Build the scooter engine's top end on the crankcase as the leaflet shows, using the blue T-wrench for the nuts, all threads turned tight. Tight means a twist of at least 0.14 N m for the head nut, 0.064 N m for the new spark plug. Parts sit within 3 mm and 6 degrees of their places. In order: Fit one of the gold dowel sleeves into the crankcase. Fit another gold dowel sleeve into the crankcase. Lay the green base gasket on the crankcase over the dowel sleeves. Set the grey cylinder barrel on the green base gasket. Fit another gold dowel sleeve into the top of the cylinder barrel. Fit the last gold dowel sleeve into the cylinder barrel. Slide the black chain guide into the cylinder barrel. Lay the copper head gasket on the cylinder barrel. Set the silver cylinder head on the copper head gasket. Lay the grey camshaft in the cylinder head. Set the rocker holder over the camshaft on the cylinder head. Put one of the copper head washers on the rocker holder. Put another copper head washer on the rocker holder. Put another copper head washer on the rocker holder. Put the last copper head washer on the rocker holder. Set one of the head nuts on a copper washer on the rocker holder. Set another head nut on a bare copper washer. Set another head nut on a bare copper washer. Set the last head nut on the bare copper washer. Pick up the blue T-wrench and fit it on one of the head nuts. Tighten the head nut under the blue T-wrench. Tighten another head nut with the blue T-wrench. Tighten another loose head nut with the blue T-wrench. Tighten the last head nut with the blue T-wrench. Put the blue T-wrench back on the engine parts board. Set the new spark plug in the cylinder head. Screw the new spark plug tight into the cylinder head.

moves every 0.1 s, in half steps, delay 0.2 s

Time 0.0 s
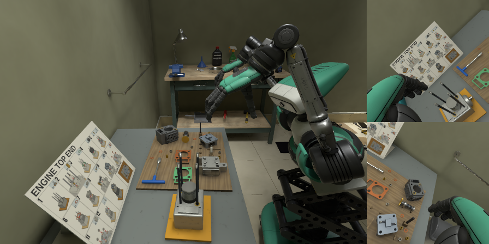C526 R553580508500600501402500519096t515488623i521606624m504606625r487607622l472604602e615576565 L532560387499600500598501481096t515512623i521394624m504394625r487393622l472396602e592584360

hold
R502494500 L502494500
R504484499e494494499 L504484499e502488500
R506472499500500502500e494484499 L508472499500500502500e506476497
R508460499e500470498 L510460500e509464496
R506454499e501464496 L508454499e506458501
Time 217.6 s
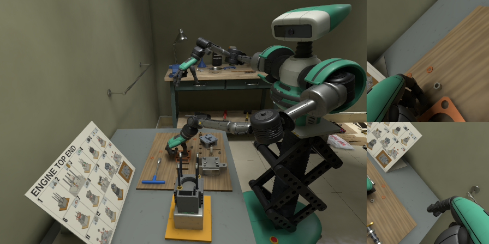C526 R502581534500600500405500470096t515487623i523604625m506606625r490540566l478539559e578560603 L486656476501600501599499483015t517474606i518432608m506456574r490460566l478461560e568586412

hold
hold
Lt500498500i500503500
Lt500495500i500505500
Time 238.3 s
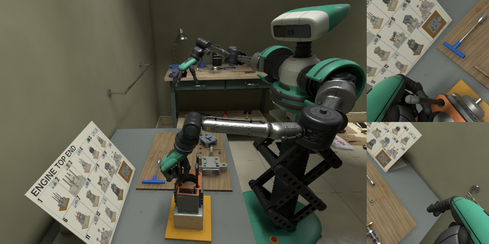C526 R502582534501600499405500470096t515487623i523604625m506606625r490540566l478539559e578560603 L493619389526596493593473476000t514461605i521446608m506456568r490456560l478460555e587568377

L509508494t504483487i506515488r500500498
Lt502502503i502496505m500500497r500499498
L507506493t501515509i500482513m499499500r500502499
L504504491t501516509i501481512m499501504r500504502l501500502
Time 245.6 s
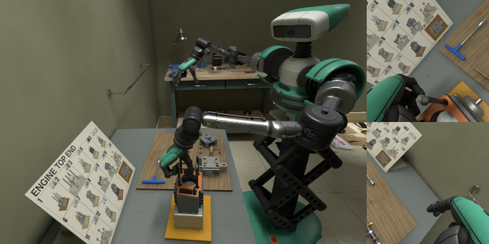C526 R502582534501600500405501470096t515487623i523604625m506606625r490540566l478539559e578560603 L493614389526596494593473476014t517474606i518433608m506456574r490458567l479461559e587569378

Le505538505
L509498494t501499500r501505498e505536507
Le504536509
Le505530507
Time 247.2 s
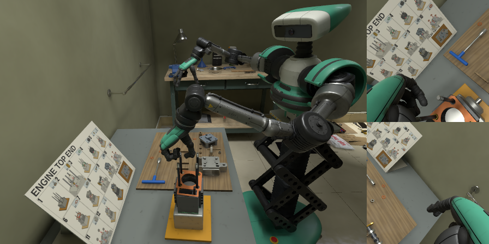C526 R503581534500600500405500470096t515487623i523604625m506606625r490540566l478539559e578560603 L496595388525597495594475478012t518472606i517433608m506456574r490463565l479461559e582573383

L531482500505496526500r500498500
L542496498506494531500
L546502497506492533500
L547506499506492533500r499499501
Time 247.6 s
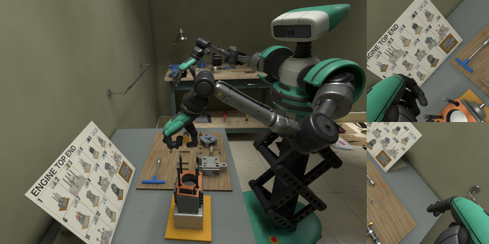C526 R502582534501600499405500470096t515487623i523604625m506606625r490540566l478539559e578560603 L499588388512599497597488480012t518472606i517433608m506456574r491461565l479461559e593577375

L545508500506494533500
L543508500506494533500
L543506500506492533500
L538504499506494529500
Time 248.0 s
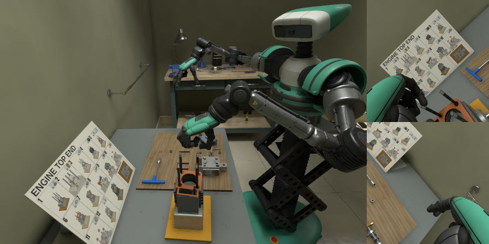C526 R502581534501600499405500470096t515487623i523604625m506606625r490540566l478539559e578560603 L507589388486599501598514485012t518472606i517433608m506456574r490460566l479461559e615581365

L532504496505494526500e597392475
L527504501504496522500e579346489
L521502504503498518500e552356504
L519504503505498513500e531398514
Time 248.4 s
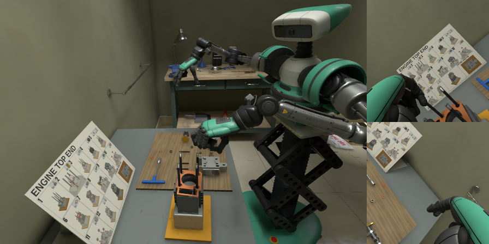C526 R502581534500600500405500470096t515487623i523604625m506606625r490540566l478539559e578560603 L514590388465594502593535491012t518472606i517434608m506456574r490460566l479461559e636559360

L512502500e518446511
hold
hold
hold
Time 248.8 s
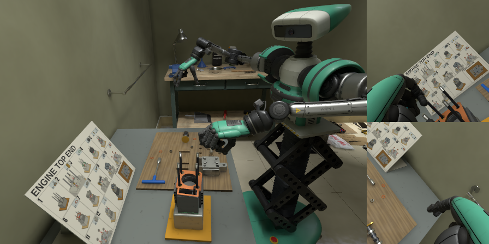C526 R502582534501600499405500470096t515487623i523604625m506606625r490540566l478539559e578560603 L517591389457590504590543492012t518472606i517434608m506456574r490460566l479461559e641545362

hold
hold
L500498500500500502500t505498501i500496503m500500502
Lt527484502i499480509m499500516r500501508l500500502
L502500500500500500500t543466494i501447504m497469546r498488538l499499517
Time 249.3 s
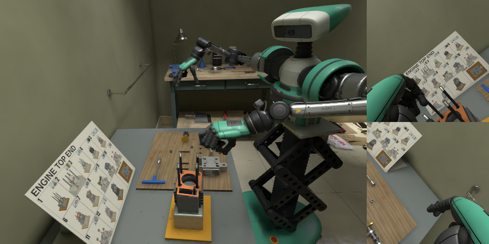C526 R502581534500600500405500470096t515487623i523604625m506606625r490540566l478539559e578560603 L517591389457590504590543492012t518472606i517433608m506456574r490460566l479461559e641545362

Lt541451480i504439492m498416541r494443552l491476541
L500500500t517446469i510450480m499398507r493400522l482432533
Lt493456472i508479487m501430483r495413491l480422506
Lt488475483i505491492m501473483r500464486l490453491
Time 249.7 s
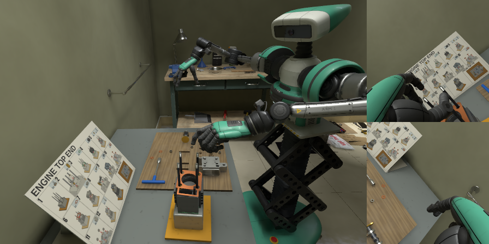C526 R502581534500600500405500470096t515487623i523604625m506606625r490540566l478539559e578560603 L518591389457590504590543492031t568431596i519373610m503398627r485425619l476449594e641545362

Lt494492494i500502502m500493494r500492494l499489493
Lt498507506i494524519m499520513r501511507l500500499
Lt494522513i490557529m499574515r502551515l502518508
Lt483536512i492575521m502599480r506588491l511558503
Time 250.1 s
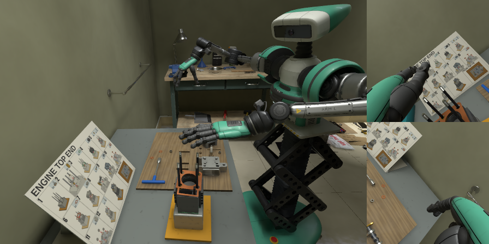C526 R502581534500600500405500470096t515487623i523604625m506606625r490540566l478539559e578560603 L517591389457590504590543492027t559398574i525361602m504352607r483363605l460387594e641545362

Lt471543501i498565505m503572455r506578459l517571475
Lt473535496m503528461r500540451l512548459
Lt483521494i502515497r500508472l508515469
Lt493508497i501505498m500502493r501501489
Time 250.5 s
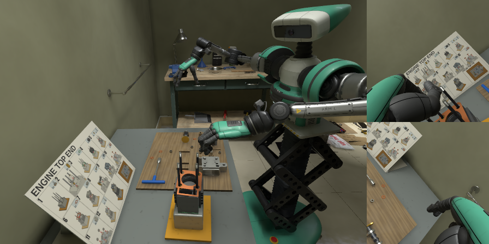C526 R502581534500600500405500470096t515487623i523604625m506606625r490540566l478539559e578560603 L517591389457590504590543492000t540433587i515436628m505452594r489451597l470447594e641545362

Lt497502498i500503499m500500495r501500495l501500495
L500510500t498501499i500502500
L498528500t498502498i500502500
L498542500i500502500
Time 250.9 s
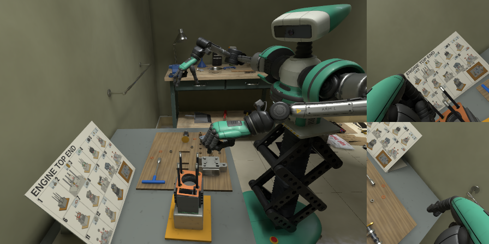C526 R502581534500600500405500470096t515487623i523604625m506606625r490540566l478539559e578560603 L517591389457590504590543492000t523454582i517451625m506457575r490460567l478462561e641545362

L498548500
L498550500
L498552500
L498552500
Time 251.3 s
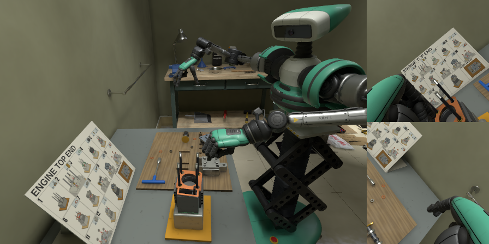C526 R502581534500600500405500470096t515487623i523604625m506606625r490540566l478539559e578560603 L517599389457590504590543492000t521456580i517453624m506456575r490460566l478461560e640550361

L498552500
L498548500
L498544500
L498532500
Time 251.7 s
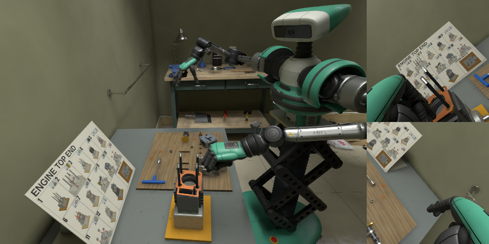C526 R502581534500600500405500470096t515487623i523604625m506606625r490540566l478539559e578560603 L516610389457590504590543492000t521456580i517454624m506456575r490460566l478461560e638557360

hold
hold
hold
L494500503
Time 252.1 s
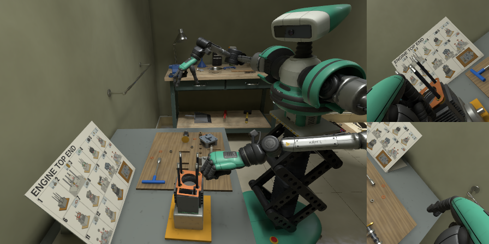C526 R502581534500600500405500470096t515487623i523604625m506606625r490540566l478539559e578560603 L516617389457590504590543492000t521456580i517454624m506456575r490460566l478461560e637562360

L489502504
L489502504
L492500501
L494500501
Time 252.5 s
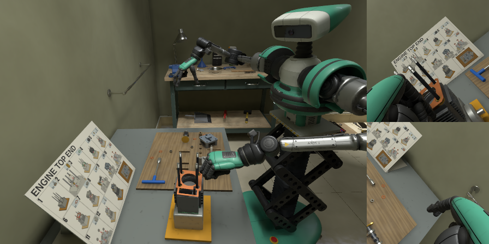C526 R502581534500600500405500470096t515487623i523604625m506606625r490540566l478539559e578560603 L515618389457590504590543492000t521456580i517454624m506456575r490460566l478461560e635565360

hold
L498498500
hold
L498500500
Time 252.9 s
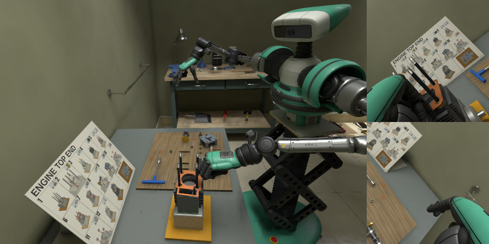C526 R502581534500600500405500470096t515487623i523604625m506606625r490540566l478539559e578560603 L513618390457590504590543492000t521456580i517454624m506456575r490460566l478461560e635566360

L498500500
L498500500
L498500500
L498500500
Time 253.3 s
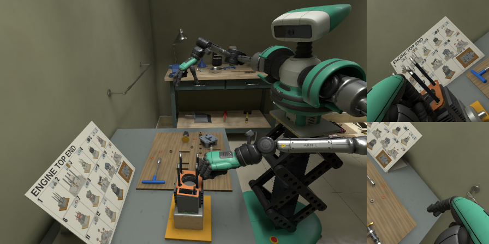C526 R502581534500600500405500470096t515487623i523604625m506606625r490540566l478539559e578560603 L513618390457590504590543492000t521456580i517454624m506456575r490460566l478461560e635567360

L498500500
hold
hold
hold
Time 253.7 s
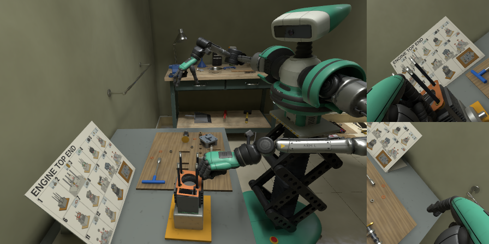C526 R502581534500600500405500470096t515487623i523604625m506606625r490540566l478539559e578560603 L512618390457590504590543492000t521456580i517454624m506456575r490460566l478461560e634568360

L506492499
L512484498
L514482499
L514484499
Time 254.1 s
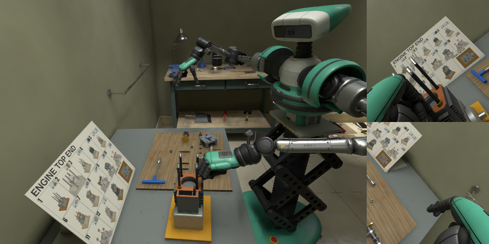C526 R502581534500600500405500470096t515487623i523604625m506606625r490540566l478539559e578560603 L513617389457590504590543493000t521456580i517454624m506456575r490460566l478461560e635565360

hold
hold
L500500500
hold
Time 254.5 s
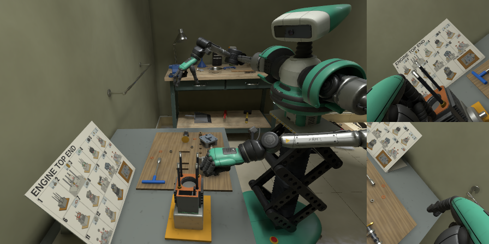C526 R502581534500600500405500470096t515487623i523604625m506606625r490540566l478539559e578560603 L515614389457590504590543492000t521456580i517454624m506456575r490460566l478461560e637562360

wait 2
L500480500
L500460500
L500444500
L500438500
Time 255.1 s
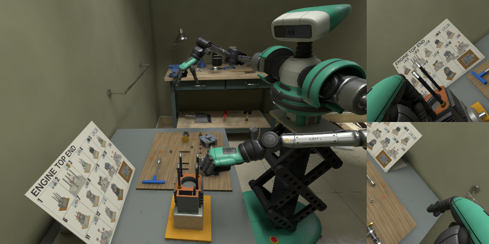C526 R502581534500600500405500470096t515487623i523604625m506606625r490540566l478539559e578560603 L515611389457590504590543492000t521456580i517454624m506456575r490460566l478461560e637560360

L500436502
L500436500
L500442500
L500454500
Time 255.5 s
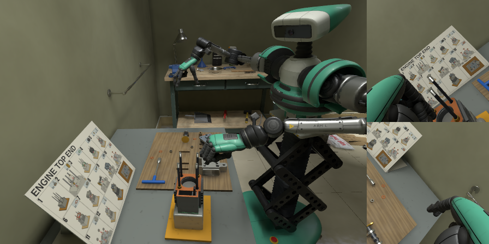C526 R502581534500600500405500470096t515487623i523604625m506606625r490540566l478539559e578560603 L515598389457590504590543492000t521456580i517454624m506456575r490460566l478461560e639554360

L500474500
L500490500
hold
hold
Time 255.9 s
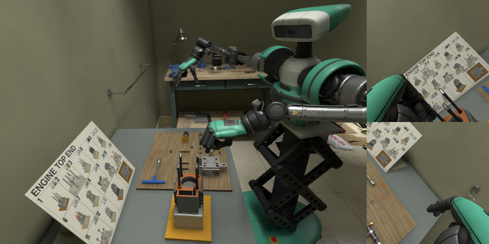C526 R502581534500600500405500470096t515487623i523604625m506606625r490540566l478539559e578560603 L515590389457590504590543492000t521456580i517454624m506456575r490460566l478461560e639553361

Li500498501
Lt499500508i499490503m500500504r500500501
Lt498508529i498473505m499499520r500502513l500502505
Lt495532542i501456502m498478541r499493537l500499526
Lt495549533i503459499m498445543r497456552l497475545
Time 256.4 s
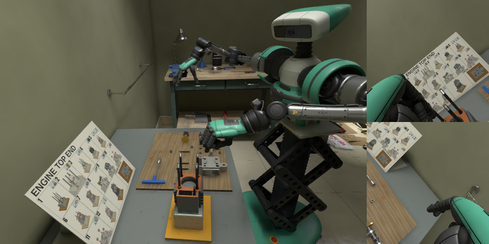C526 R502581534500600500405500470096t515487623i523604625m506606625r490540566l478539559e578560603 L515590389457590504590543492000t521456586i517447626m506457578r490460567l478462560e639553361

Lt496546513i504470496m499448527r498439539l493445538
Li503482496m500466507r499450515l494438513
Lt500510497m500484499r500474500l498464497
Lt500503499m500491499r500488498l501487495
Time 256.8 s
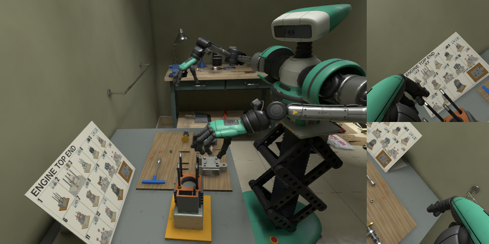C526 R502581534500600500405500470096t515487623i523604625m506606625r490540566l478539559e578560603 L515590389457590504590543492089t515507625i519401626m504405626r487411624l473422610e639553361

Ll501494497
hold
hold
L500506508498508498500
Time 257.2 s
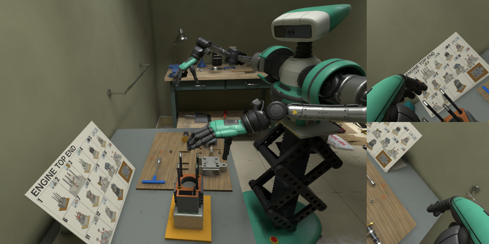C526 R502581534500600500405500470096t515487623i523604625m506606625r490540566l478539559e578560603 L515590389457590504590543492096t515512623i521395624m504394625r487394622l472398603e639553361

L501512518497516496500
L501520528497524493500
L501526536494530491500
L500528541492534491500
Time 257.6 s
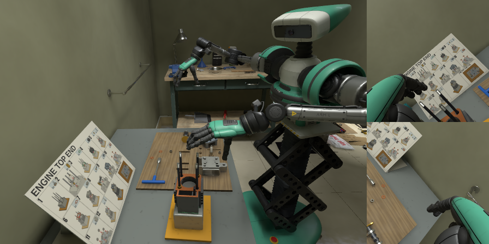C526 R502581534500600500405500470096t515487623i523604625m506606625r490540566l478539559e578560603 L516592392459591506590541485096t515512623i521394624m504394625r487393622l472397603e637557360

L500528543492536491500
L500528545494538491500
L500530545494538491500
L500530545492536491500
